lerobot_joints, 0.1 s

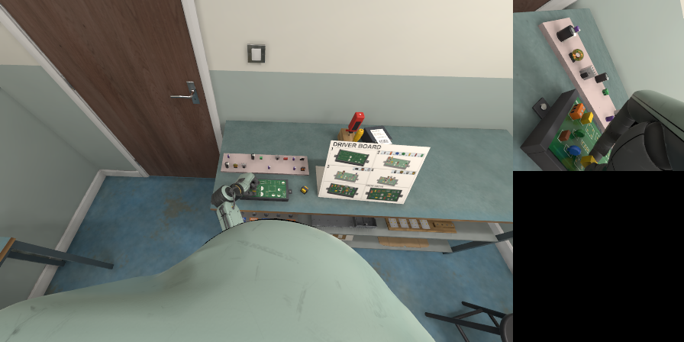R joints -35 -2 95 -44 -69 26, 531 131 59, 13 -48 -87, 99 13 8, 0, tips 20 43 149, 22 66 151, 8 54 76, -14 51 67. Torso joints 790. Base. Camera 98 16 936, 52 12 -84, 23 -97 0
{"j1.pos": -34.8, "j2.pos": -2.0, "j3.pos": 95.4, "j4.pos": -44.3, "j5.pos": -68.8, "j6.pos": 25.7, "grip.pos": 0, "thumb_x.pos": 19.5, "thumb_y.pos": 42.8, "thumb_z.pos": 148.6, "index_x.pos": 22.0, "index_y.pos": 65.7, "index_z.pos": 151.0, "middle_x.pos": 8.1, "middle_y.pos": 54.2, "middle_z.pos": 76.1, "ring_x.pos": -14.1, "ring_y.pos": 51.0, "ring_z.pos": 67.1, "t1.pos": 789.8, "forward.pos": 0.0, "left.pos": 0.0, "turn_left.pos": 0.0}

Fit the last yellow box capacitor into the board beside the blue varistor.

{"j1.pos": -34.6, "j2.pos": -2.0, "j3.pos": 95.0, "j4.pos": -44.3, "j5.pos": -68.5, "j6.pos": 25.8, "grip.pos": 0, "thumb_x.pos": 20.8, "thumb_y.pos": 52.1, "thumb_z.pos": 146.4, "index_x.pos": 24.1, "index_y.pos": 55.8, "index_z.pos": 147.6, "middle_x.pos": 8.1, "middle_y.pos": 54.3, "middle_z.pos": 76.1, "ring_x.pos": -14.2, "ring_y.pos": 51.0, "ring_z.pos": 67.0, "t1.pos": 789.7, "forward.pos": 0.0, "left.pos": 0.0, "turn_left.pos": 0.0}
